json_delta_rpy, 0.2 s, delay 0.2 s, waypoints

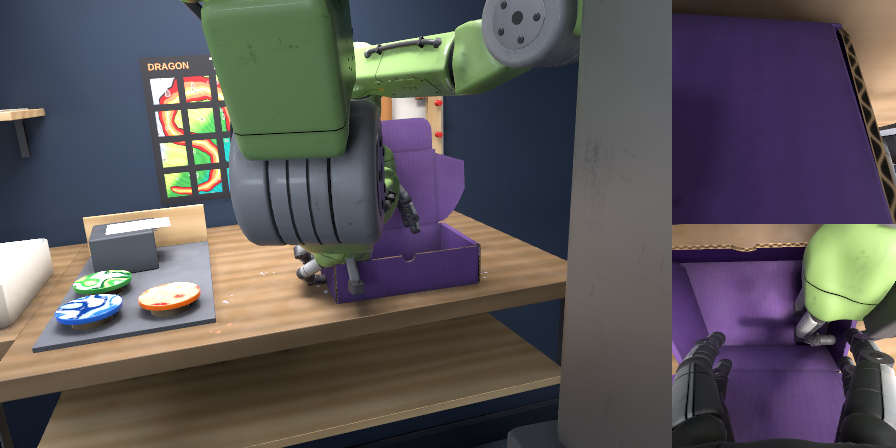R 585 36 82, 6 -3 -100, -2 100 -3, 126, tips 18 -74 146, 18 76 146, -18 75 146, -18 -74 147. L 587 106 17, 74 9 -67, -7 100 5, 5, tips 19 19 129, 18 -2 128, -18 -2 128, -18 19 129. Base. Camera -223 229 320, 95 -16 -26, -18 -98 -6

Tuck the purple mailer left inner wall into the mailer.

{"right": {"position": {"x": -5.2, "y": -3.3, "z": -17.1}, "rotation": {"roll": -1.7, "pitch": 0.6, "yaw": -0.5}, "grip": 0.96, "thumb": {"thumb_x": 0.1, "thumb_y": 0.1, "thumb_z": 0.0}, "index": {"index_x": 0.0, "index_y": -3.3, "index_z": 1.9}, "middle": {"middle_x": 0.0, "middle_y": -1.1, "middle_z": 0.1}}, "left": {"position": {"x": -0.1, "y": -0.3, "z": -0.5}, "rotation": {"roll": -0.1, "pitch": -0.2, "yaw": 0.0}, "grip": 0.00, "thumb": {"thumb_x": -0.5, "thumb_y": -5.6, "thumb_z": -2.5}, "index": {"index_x": 0.0, "index_y": 9.9, "index_z": -8.0}, "middle": {"middle_x": 0.0, "middle_y": 7.2, "middle_z": -4.9}, "ring": {"ring_x": 0.0, "ring_y": -8.7, "ring_z": -4.1}}, "base": {"forward": 0.1, "left": 0.3, "turn_left": 0.0}}
